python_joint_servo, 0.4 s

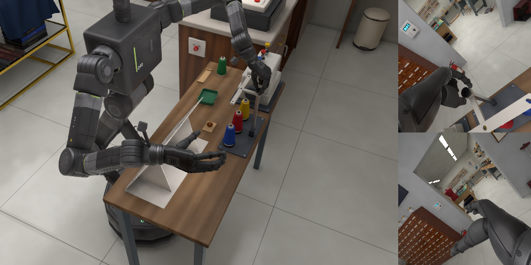R joints 12 48 19 109 -94 45 -121, 502 -353 486, 46 88 -7, 89 -46 6, 96, tips 15 -12 123, 21 106 124, 4 106 125, -13 107 122, -28 104 102. L joints 106 52 -115 113 -124 55 -111, 501 206 288, 4 1 -100, -99 10 -4, 5, tips -1 -32 124, 32 -59 126, 7 -45 69, -10 -42 62, -22 -41 56. Torso joints 386. Base. Camera 748 -1006 1240, -28 64 -71, 91 42 3
right.servo_j([0.211, 0.843, 0.329, 1.895, -1.637, 0.778, -2.118])
right.gripper.move(0.096)
right.move_thumb(0.015, -0.012, 0.123)
right.move_index(0.021, 0.106, 0.124)
right.move_middle(0.004, 0.106, 0.125)
right.move_ring(-0.013, 0.107, 0.122)
right.move_little(-0.028, 0.104, 0.102)
left.servo_j([1.846, 0.907, -2.010, 1.978, -2.171, 0.968, -1.930])
left.gripper.move(0.005)
left.move_thumb(-0.001, -0.032, 0.124)
left.move_index(0.032, -0.059, 0.126)
left.move_middle(0.007, -0.045, 0.069)
left.move_ring(-0.010, -0.042, 0.062)
left.move_little(-0.022, -0.041, 0.056)
torso.move(0.386)
base.move(0.000, 0.000, 0.000)

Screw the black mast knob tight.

left.servo_j([1.846, 0.908, -2.010, 1.978, -2.172, 0.967, -1.930])
left.gripper.move(0.020)
left.move_thumb(0.017, -0.022, 0.125)
left.move_index(0.014, -0.069, 0.126)
left.move_middle(0.007, -0.045, 0.068)
left.move_ring(-0.010, -0.042, 0.063)
left.move_little(-0.021, -0.041, 0.056)
